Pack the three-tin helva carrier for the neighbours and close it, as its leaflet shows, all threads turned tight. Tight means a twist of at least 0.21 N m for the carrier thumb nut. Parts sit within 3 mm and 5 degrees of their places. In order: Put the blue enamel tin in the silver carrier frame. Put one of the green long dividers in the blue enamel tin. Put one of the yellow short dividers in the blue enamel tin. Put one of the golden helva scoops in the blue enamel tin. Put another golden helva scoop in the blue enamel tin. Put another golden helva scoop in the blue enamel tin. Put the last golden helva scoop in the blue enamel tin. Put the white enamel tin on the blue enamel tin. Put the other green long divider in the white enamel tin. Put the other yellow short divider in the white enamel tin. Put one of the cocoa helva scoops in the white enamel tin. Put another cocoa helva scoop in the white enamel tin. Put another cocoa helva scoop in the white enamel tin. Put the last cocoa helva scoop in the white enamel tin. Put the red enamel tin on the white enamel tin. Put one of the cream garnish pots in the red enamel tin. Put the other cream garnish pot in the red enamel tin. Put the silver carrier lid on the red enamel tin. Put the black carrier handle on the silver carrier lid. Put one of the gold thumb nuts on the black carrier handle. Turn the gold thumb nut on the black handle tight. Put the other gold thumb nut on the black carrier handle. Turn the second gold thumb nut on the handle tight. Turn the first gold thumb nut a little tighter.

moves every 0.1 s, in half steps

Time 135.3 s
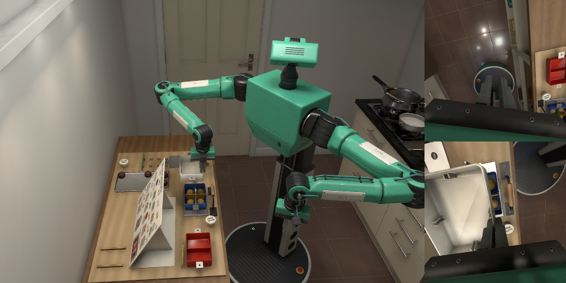C535 R497773572500600500600500508002e447708650 L576745459500600501405500530014e668687456

R520560502497500501500
R507544504
R503532503
R501516503
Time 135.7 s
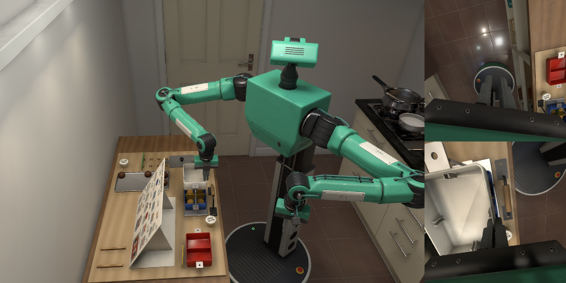C535 R500783572500600499600500508002e448715648 L576745459500600501405500530014e668687456

hold
hold
hold
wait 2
R499496504
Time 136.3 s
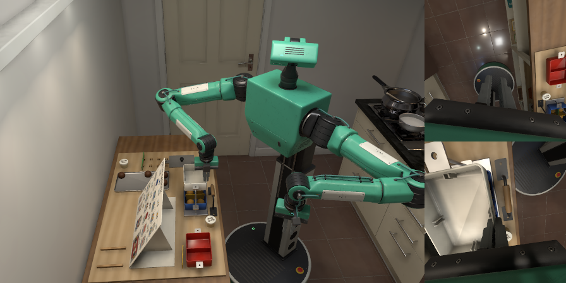C535 R500784572500600499600500508002e449715648 L576745459500600501405500530014e668687456

hold
hold
hold
R501500503502500501500
R502502501
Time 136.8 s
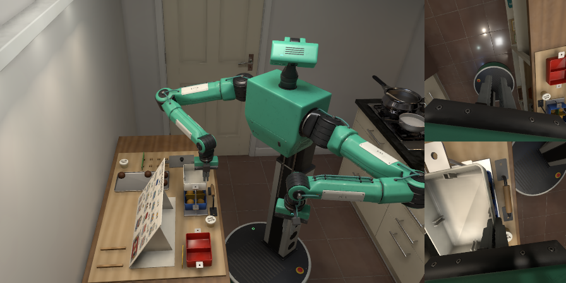C535 R500784572500600500600500508002e449715648 L576745459500600501405500530014e668687456

R501506503
R501510503
R501512504
R499512502
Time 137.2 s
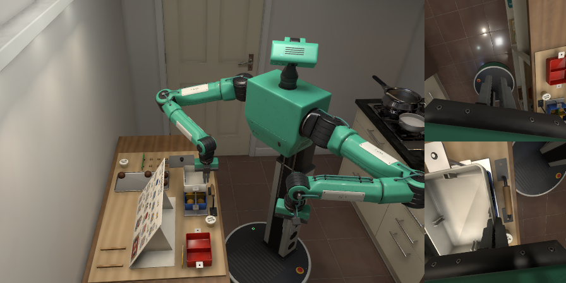C535 R500787572500600500600500508002e449716648 L576745459500600501405500530014e668687456

R499506502
hold
hold
R501516503
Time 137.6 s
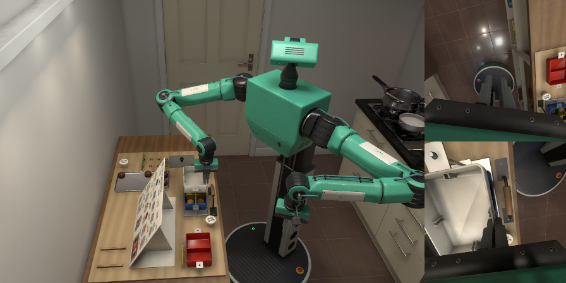C535 R500788572500600500600500508002e449717648 L576745459500600501405500530014e668687456

R501532503
R501524503
R501506503499500502500
hold
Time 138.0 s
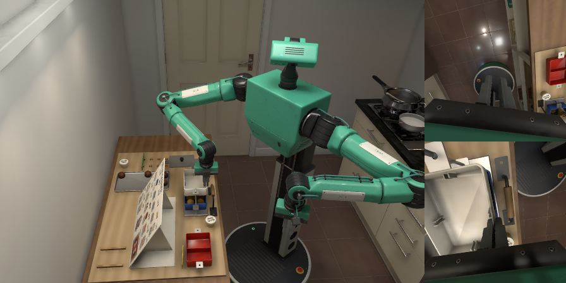C535 R500792571500600500600500508002e450719647 L575745459500600501405500530014e668687456

hold
R499516504
R499534504
R501542503e504516495
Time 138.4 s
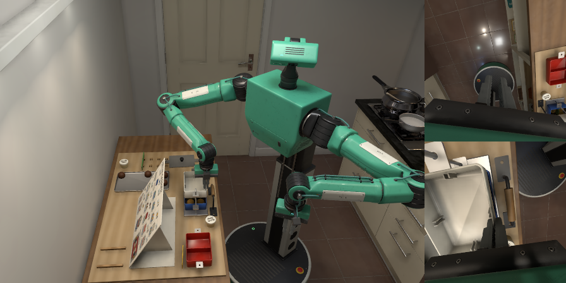C535 R500797572500600500600500508002e450721648 L576745459500600501405500530014e668687456

R502538501
R501532503
R501524504
R499516504
